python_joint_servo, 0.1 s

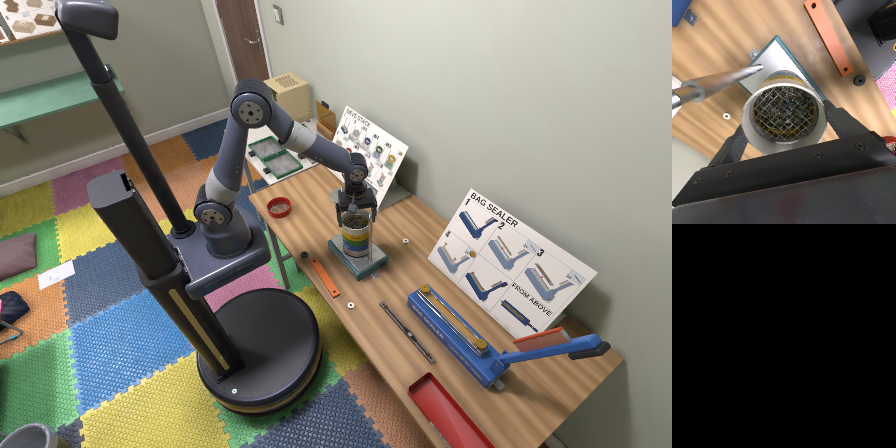R joints 29 36 92 0 53 86, 444 -209 191, 0 0 -100, -91 42 0, 102. Torso joints 535. Base. Camera -30 -898 1051, 34 60 -72, 83 -55 -6
arm.servo_j([0.499, 0.623, 1.600, 0.000, 0.918, 1.510])
arm.gripper.move(0.102)
torso.move(0.535)
base.move(0.000, 0.000, 0.000)

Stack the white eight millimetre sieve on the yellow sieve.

arm.servo_j([0.498, 0.627, 1.599, 0.000, 0.916, 1.510])
arm.gripper.move(0.110)
